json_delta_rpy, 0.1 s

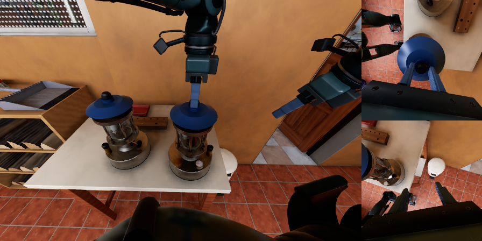R 318 -379 292, 41 11 -91, 25 -97 0, 68. L 400 -129 313, 1 0 -100, 93 -36 1, 36. Base. Camera 112 -20 489, 75 -18 -64, -23 -97 0

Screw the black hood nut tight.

{"left": {"position": {"x": 0.2, "y": -0.1, "z": 0.5}, "rotation": {"roll": 0.0, "pitch": -0.1, "yaw": 11.9}}}
